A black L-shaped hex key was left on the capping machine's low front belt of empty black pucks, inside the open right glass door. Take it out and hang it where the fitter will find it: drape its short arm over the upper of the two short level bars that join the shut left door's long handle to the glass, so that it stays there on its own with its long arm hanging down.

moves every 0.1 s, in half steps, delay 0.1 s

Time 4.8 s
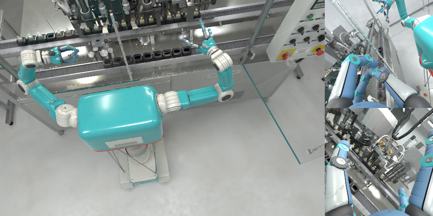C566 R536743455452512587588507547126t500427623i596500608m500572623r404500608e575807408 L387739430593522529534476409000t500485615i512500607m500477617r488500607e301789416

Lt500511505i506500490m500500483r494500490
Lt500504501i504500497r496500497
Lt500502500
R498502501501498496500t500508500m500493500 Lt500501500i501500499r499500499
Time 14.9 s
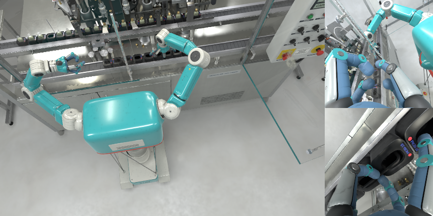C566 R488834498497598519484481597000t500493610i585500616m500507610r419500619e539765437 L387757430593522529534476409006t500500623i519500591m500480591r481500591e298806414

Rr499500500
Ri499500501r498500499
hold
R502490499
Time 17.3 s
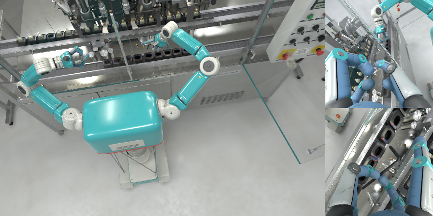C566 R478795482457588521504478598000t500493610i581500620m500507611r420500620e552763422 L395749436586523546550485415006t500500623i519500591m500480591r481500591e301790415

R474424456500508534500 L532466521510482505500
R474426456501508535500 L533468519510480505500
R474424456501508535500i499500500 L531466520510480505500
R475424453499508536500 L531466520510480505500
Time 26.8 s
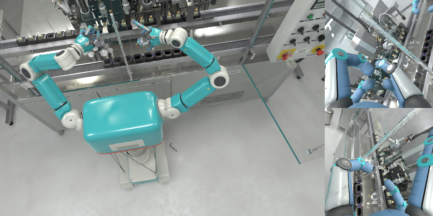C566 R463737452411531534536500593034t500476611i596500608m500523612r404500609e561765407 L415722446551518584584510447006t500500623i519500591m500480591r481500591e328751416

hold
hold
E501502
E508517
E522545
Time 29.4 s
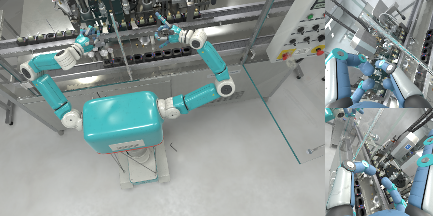C566 R487732456408509538539519590018t500484611i596500608m500515611r404500609e571779403 L415722446551518584584510447006t500500623i519500591m500480591r481500591e329751416

R605506515486510534500t500503498i497500502m500495497r503500503e528566464
R603512514489510533500t500501500i499500500m500501500r499500499
R597518513489508533500t500500501i501500499m500502501
R595524515487508532500r497500497
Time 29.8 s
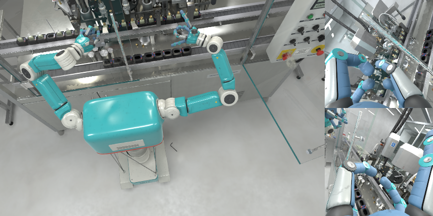C566 R509734459411490544537537585014t500486610i594500610m500513610r406500611e577794396 L415722446551518584584510447006t500500623i519500591m500480591r481500591e328751416

R595530513487510530500
R593536511487510530500r498500498e506560460
R589542512485510530500r497500497e504558460
R591550512485512530500
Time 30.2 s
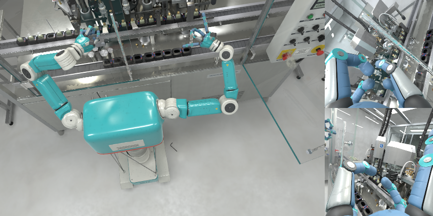C566 R530742463418474552532554578017t500485611i597500608m500515611r406500611e580808388 L415722446551518584584510447006t500500623i519500591m500480591r481500591e329751416

R589556512485512532500
R585564511483510532500
R577566510481510529500
R571570511481510529500 L498498500
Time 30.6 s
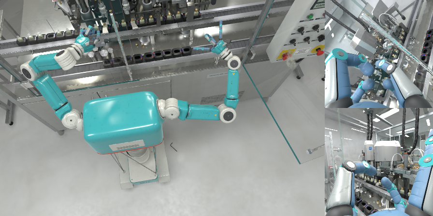C566 R549755466431463562523570568017t500485611i597500608m500515611r406500610e579822381 L415722446551518584584510447006t500500623i519500591m500480591r481500591e329751416

R567574511481508529500e486542461
R563580510481508529500
R557584509480508527500
R549588508478508527500
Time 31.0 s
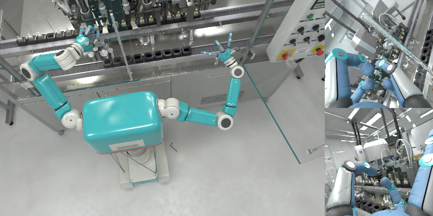C566 R564772468444458572510582556017t500485611i597500608m500515611r406500610e576832373 L415722446551518584584510447006t500500623i519500591m500480591r481500591e328751416

R543590507478508527500
R536590506480506527500
R531588507480506525500
R525592506478506525500e483516469
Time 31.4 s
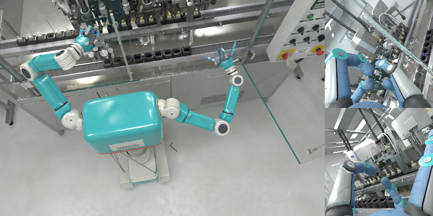C566 R573792470456460581495591542017t500485611i597500608m500515611r406500610e572840366 L415722446551518584584510447006t500500623i519500591m500480591r481500591e328751416

R522598503476506527500
R518602503476504527500
R514602502476504527500
R510598502476506525500
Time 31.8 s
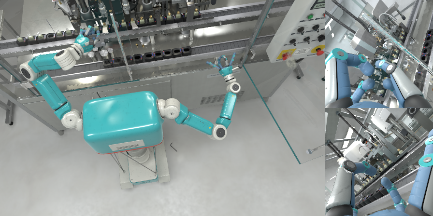C566 R578814472466468588477594526017t500485611i597500608m500515611r406500610e568844360 L415722446551518584584510447006t500500623i519500591m500480591r481500591e328751416

R504596501478504525500
R498600498476504527500
R494602497476504527500
R490602496476504525500e487508482
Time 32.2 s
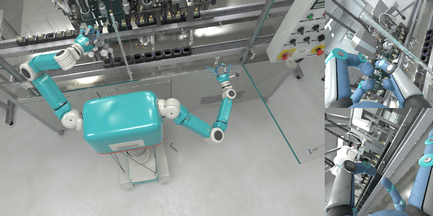C566 R579834472474477594462592512017t500485611i597500608m500515611r406500610e564848356 L415722446551518584584510447006t500500623i519500591m500480591r481500591e328751416

R486602496476504525500
R483598495476504525500
R477592494476504523500
R471592493476502523500
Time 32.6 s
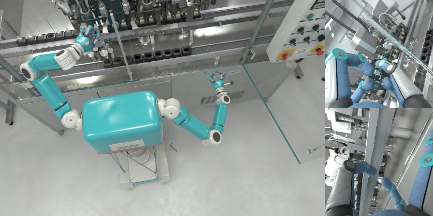C566 R576859471481491598443582496017t500485611i597500608m500515611r406500610e560851353 L415722446551518584584510447006t500500623i519500591m500480591r481500591e328751416

R464592494476502523500
R460592494474502522500
R457588493475500520500
R451590490474500522500
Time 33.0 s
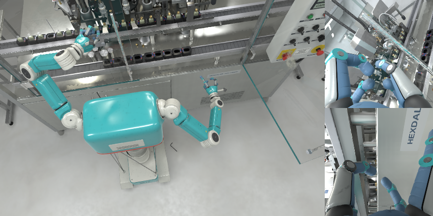C566 R568880470482506598430569483017t500485611i597500608m500515611r406500610e558853351 L415722446551518584584510447006t500500623i519500591m500480591r481500591e328751416

R445590489474500522500
R443584489475500520500
R441578489475498518500
R437576486475498516500
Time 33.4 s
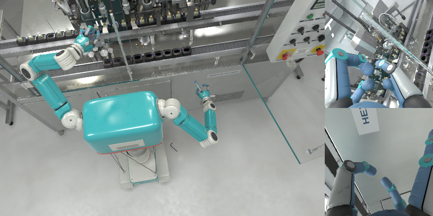C566 R556900468480522596420553472017t500485611i597500608m500515611r406500610e556856352 L415722446551518584584510447006t500500623i519500591m500480591r481500591e328751416

R436576484475498516500
R434572481475498516500
R434566480473496514500
R431566477474496512500
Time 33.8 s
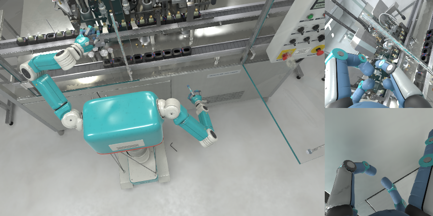C566 R542917464475536590415536462017t500485611i597500608m500515611r406500610e556858354 L415722446551518584584510447006t500500623i519500591m500480591r481500591e328751416

R427566472472496512500
R424564470472494512500
R426560466472494510500
R427558462470494507500
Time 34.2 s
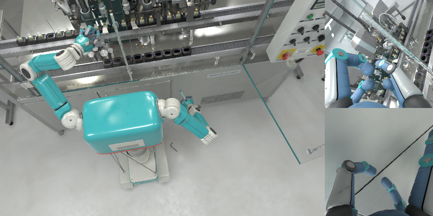C566 R526932458468551580414520453017t500485611i597500608m500515611r406500610e557860359 L415722446551518584584510447006t500500623i519500591m500480591r481500591e328751416

R428556458471492506500
R432554455471492504500
R435552451469492501500
R438548444470492499500
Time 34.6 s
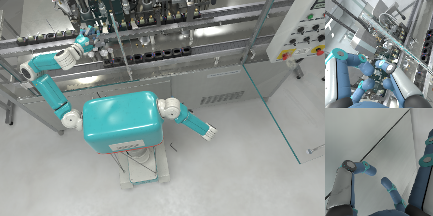C566 R510945448463566565416506446017t500485611i597500608m500515611r406500610e558862366 L415722446551518584584510447006t500500623i519500591m500480591r481500591e328751416

R443548438468490497500e499510532
R448548429467490493500e497510532
R456546422465488488500e499510534
R470542418468488487500e499508530
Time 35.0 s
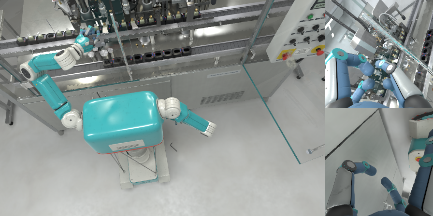C566 R498957434462581545420495440017t500485611i597500608m500515611r406500610e557864373 L415722446551518584584510447006t500500623i519500591m500480591r481500591e328751416

R483536418470488483500e498508524
R496532420473488480500e497506518
R506528422473486478500e496504514
R520522422475486476500
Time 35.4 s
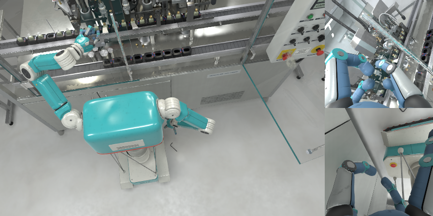C566 R495965416471593523424493435017t500485611i597500608m500515611r406500610e557866377 L415721446551518584584510447006t500500623i519500591m500480591r481500591e328751416

R532518424478486472500
R543514430480488471500
R550508439482488471500
R544504454487490478500
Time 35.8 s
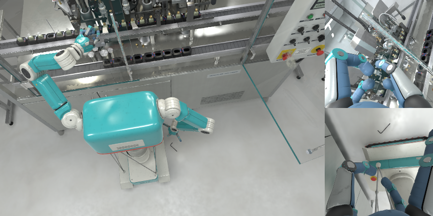C566 R502969401487599507429496430017t500485611i597500608m500515611r406500610e557866378 L415722446551518584584510447006t500500623i519500591m500480591r481500591e328751416

R531500472492494485500
R516498486495496491500
hold
hold
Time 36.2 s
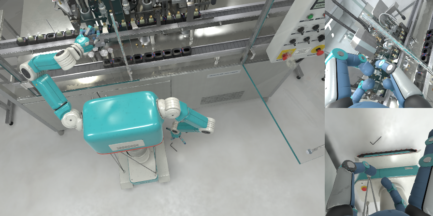C566 R510970394500600500433500426017t500485611i597500608m500515611r406500610e557865378 L415722446551518584584510447006t500500623i519500591m500480591r481500591e328751416

hold
hold
hold
R498498502
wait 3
R500500500
R500506500e500508500 L500504500e500508500
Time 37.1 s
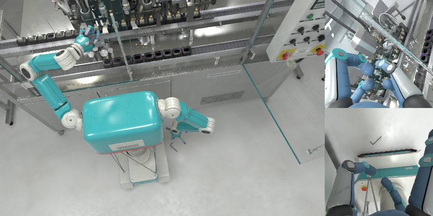C566 R509970394500600500433500426017t500485611i597500608m500515611r406500610e557865378 L415722446551518584584510447006t500500623i519500591m500480591r481500591e328751416

R500514498e501516504 L500514500e500518502
R500520498e501524506 L500522500e501526504
R500526500e501530506 L500528500e501530504
R500534498e501536506 L500534500e501538506
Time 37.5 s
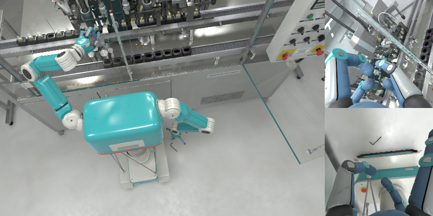C566 R509974394500600500433500426017t500485611i597500608m500515611r406500610e557868379 L415725447551518584584510447006t500500623i519500591m500480591r481500591e328754416

R500542498e499542508 L500542500e499542508
R500548498e497544508 L500548502e496544510
R500548498e495544507 L500548502e496544510
R500542500e497542506 L500542500e499542508
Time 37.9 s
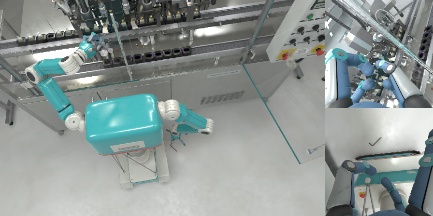C566 R509983394500600500433500426017t500485611i597500608m500515611r406500610e557877380 L415735447551518584584510447006t500500623i519500591m500480591r481500591e328763418

R500538500e499540504 L500538498e501540506
R500536500e501540504 L500536500e503540507
R500538498e501540506 L500538500e503542509
R500540498e499542506 L500540500e503542509
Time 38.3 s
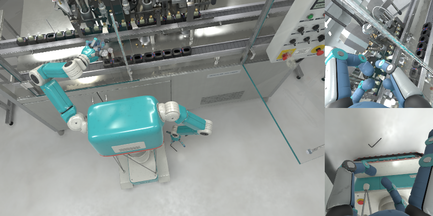C566 R509992394500600500433500426017t500485611i597500608m500515611r406500610e557886381 L415744447551517584584510447006t500500623i519500591m500480591r481500591e328772420

R500540500498500500500e499542506 L500542500e501542508
R500538500e499540504 L500540500e503540509
R500540500e499540504 L500540500498500500500e502540511
R500538500e499540504 L500538498e502540511
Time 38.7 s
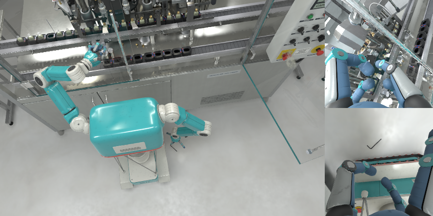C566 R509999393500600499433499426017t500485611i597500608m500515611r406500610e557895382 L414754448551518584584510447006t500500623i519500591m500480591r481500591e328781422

R500536500e501540504 L500536500e503540509
R500540498e501540504 L500540500e502542511
R500542498e499542506 L500542500e500542510
R500540498e499540506 L500540500e502540511
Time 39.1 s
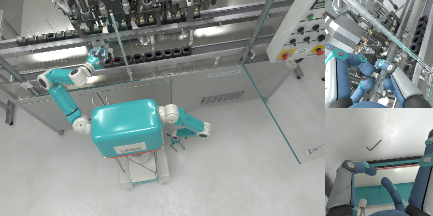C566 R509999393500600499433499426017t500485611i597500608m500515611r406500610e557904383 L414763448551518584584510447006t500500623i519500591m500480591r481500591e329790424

R500536500e499538504 L500536498e502538511
R502538500e499540504 L500538498e502540511
R500542500e499542506 L500542500e502542512
R500540500e499542506 L500540500e504540513
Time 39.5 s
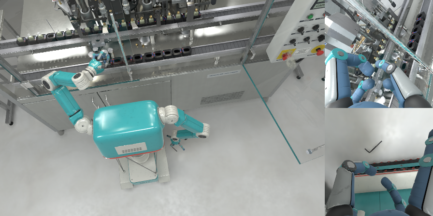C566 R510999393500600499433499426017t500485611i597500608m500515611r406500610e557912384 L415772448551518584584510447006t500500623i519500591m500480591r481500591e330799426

R500538500e499540504 L500538498e504538511
R500538498e499540504 L500538498e504538511
R500538500e499540504 L500538500e504538511
R500538500e499540506 L500540498e504540513
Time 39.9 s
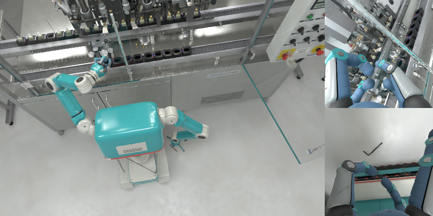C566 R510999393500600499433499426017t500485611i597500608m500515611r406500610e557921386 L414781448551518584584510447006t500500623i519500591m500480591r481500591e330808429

R500540500e499540506 L500540498e504540513
R500538500e499540506 L500538498e504538511
R500538502e499540506 L503536496e506538511
R500540502e499542506 L501538496e506538511
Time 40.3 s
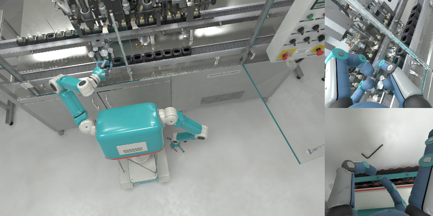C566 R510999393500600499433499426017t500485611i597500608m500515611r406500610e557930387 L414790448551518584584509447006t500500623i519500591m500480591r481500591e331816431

R500540502e499542504 L500538498e506538511
R500534502e501538504 L501532496502500500500e506536511
R500528502502500500500e503534505 L501526494e509532509
R499520504e501526504 L501518494e507524505
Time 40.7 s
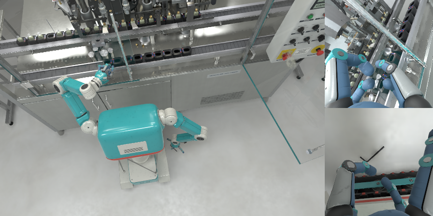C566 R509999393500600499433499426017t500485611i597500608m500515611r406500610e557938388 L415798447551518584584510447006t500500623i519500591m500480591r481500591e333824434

R499512504e499516504 L501510494e504512503
R500506502e497508504
R500502500e498504502 L501500496
Re498502500
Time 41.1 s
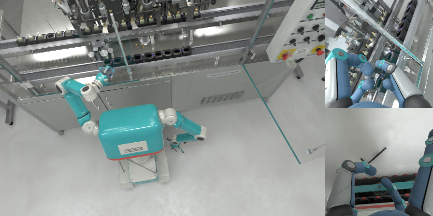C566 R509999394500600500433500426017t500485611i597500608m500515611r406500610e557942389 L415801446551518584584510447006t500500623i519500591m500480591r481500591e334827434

L500500500
hold
R500500498
R498510500502502500500
R493524503
